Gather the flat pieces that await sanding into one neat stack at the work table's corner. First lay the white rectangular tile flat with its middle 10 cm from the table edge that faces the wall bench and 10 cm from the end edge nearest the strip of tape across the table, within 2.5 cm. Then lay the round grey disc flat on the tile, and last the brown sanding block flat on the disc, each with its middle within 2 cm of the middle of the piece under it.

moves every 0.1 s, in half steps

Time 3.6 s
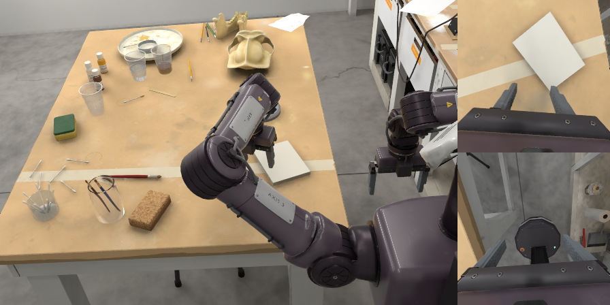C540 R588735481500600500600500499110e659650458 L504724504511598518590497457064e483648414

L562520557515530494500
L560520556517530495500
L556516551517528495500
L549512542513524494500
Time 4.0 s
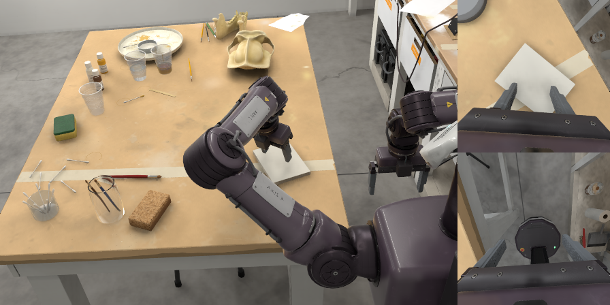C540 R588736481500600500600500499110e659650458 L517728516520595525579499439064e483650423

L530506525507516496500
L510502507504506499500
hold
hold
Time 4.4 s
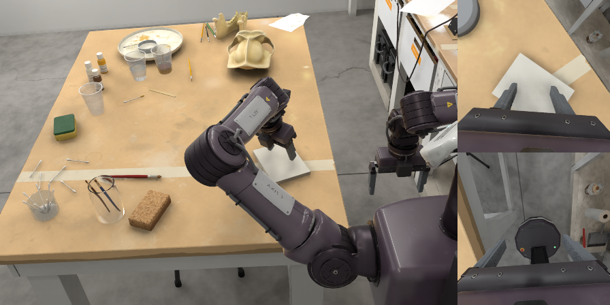C540 R588736481500600500600500499110e659650458 L519729518522594526576500435064e483651426

hold
L501498498
hold
L503496495
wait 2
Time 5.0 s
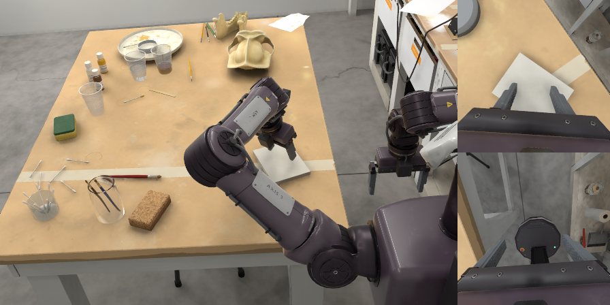C540 R588736481500600500600500499110e659650458 L519729518522594526576500435064e483651425

hold
L503514497
L505528496
L503526497
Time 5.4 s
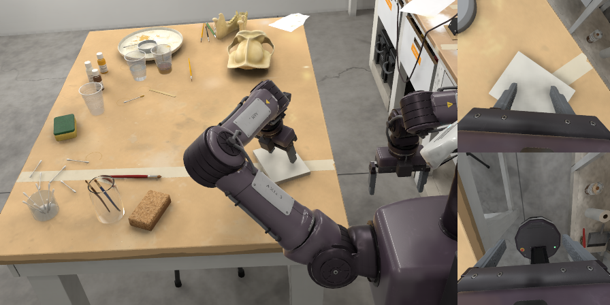C540 R588736481500600500600500499110e659650458 L520732518522594526576500435064e482652426

L503518495
L506508484499502502500
L510510468497506503500
L515510450495510504500
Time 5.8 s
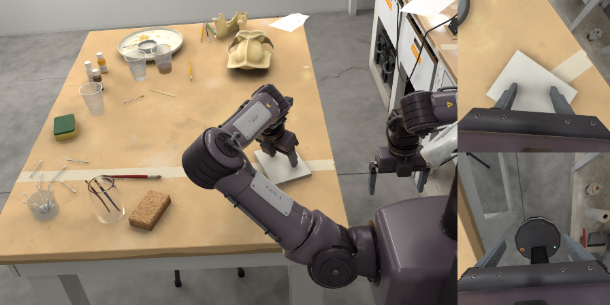C540 R588736481500600500600500499110e659650458 L521734515522594525575500433064e481652425

L518510432493514506500
L522510417492518509500
L526510407490520509500
L525510406491520511500
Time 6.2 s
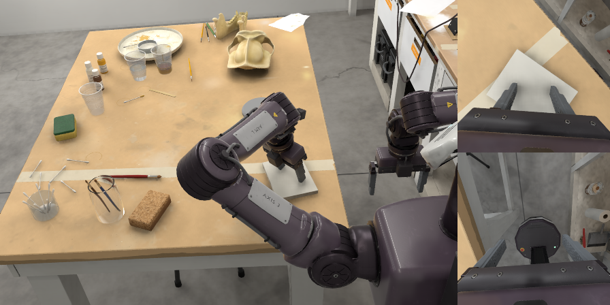C540 R588736481500600500600500499110e659650458 L525734499520596518566500425064e480652417

L525510406491520511500
L524510408491520511500e503492466
L522510410493520510500e505494465
L519510420494516510500
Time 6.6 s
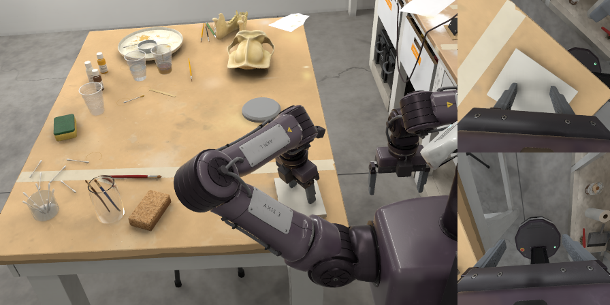C540 R588736481500600500600500499110e659650458 L530734480515598510554500416063e479651408

L515510435494512508500
L508510462495508505500
L504510484
hold
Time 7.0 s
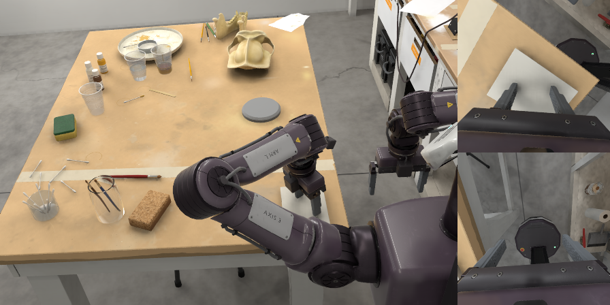C540 R588736481500600500600500499110e658650458 L532734472512599507549500413064e479651404

hold
L502496493
L501484498500500500500
L497472526505496496500
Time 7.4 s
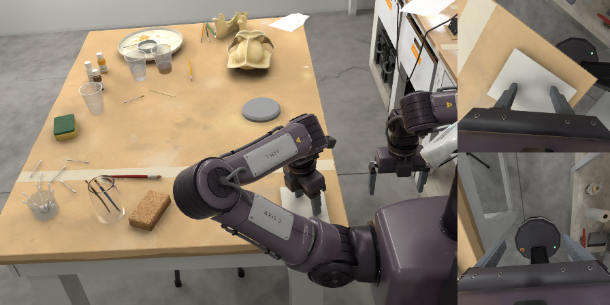C540 R588736481500600500600500499110e658651458 L531733472512599506549500413064e480651404

L489466557509492493500
L484474584512490490500
L481482601513486488500
L478490606513484486500
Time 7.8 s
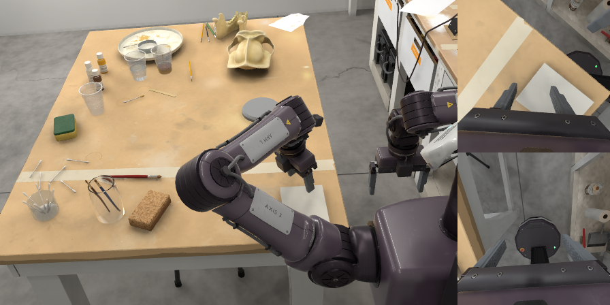C540 R588736481500600500600500499110e659650458 L528727489519597515556502417064e481650409

L478494606515486485500
L478494606515486487500
L479494608515486487500
L479496608515486487500
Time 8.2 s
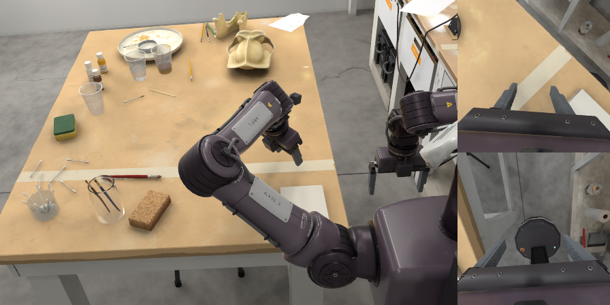C540 R588736481500600500600500499110e659650458 L523727514527593527565503424064e481652421

L479496608515484487500
L479494608515484487500
L479494608517486487500
L477494608517486487500
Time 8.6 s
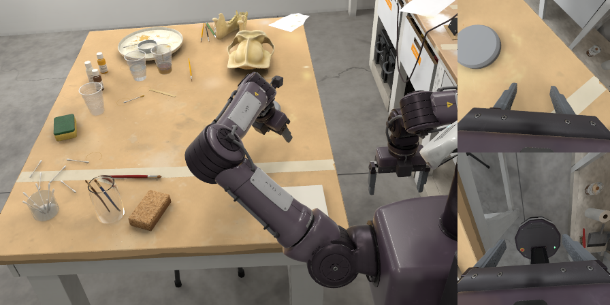C540 R588736481500600500600500499110e659650458 L518726539532586539573504432064e482656434

L477494608515484485500
L478494606515484485500
L478496606517484487500
L478498606517486487500
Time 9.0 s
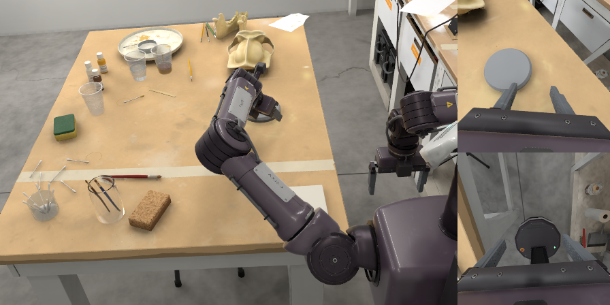C540 R588736481500600500600500499110e659650458 L512726563535578552581502441064e486663447

L479504602515486487500
L484512584511488488500
L491516557510492491500
L496508528
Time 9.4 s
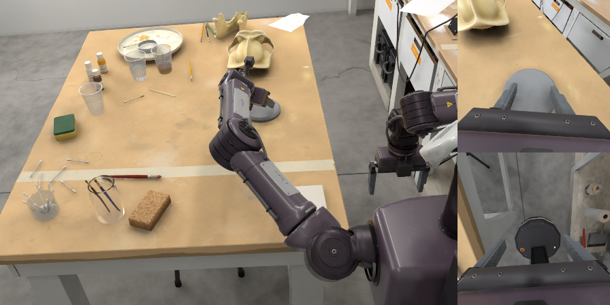C540 R588736481500600500600500499110e659650458 L508729582537571561586500448064e491673459

L502498506504498499500
hold
hold
hold
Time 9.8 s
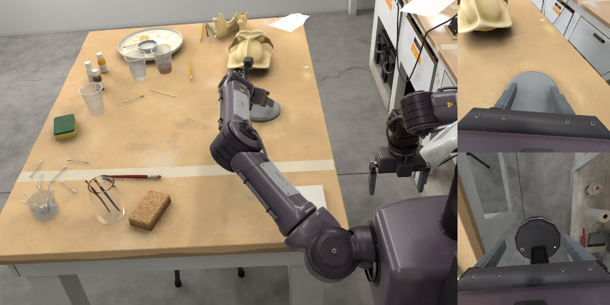C540 R588735481500600500600500499110e659650458 L508729583537569562586500449064e491674460

hold
R482486511503510510460e498492492 L501508498
R461470524505518519460e501490489 L503516497
R454462530506520521460 L503516495
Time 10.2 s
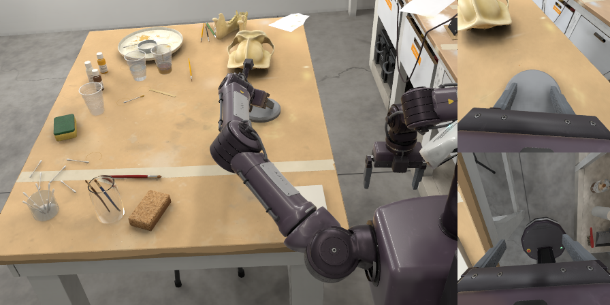C540 R584732484493600502599507492107e659649457 L508731583537569562586500449064e491675460

R452460530507522523460 L502510493
R451462533507524523460 L507510479497506503500
R452462535507524523464 L512510461493512504500
R451462533507522523500 L515510442490520507500
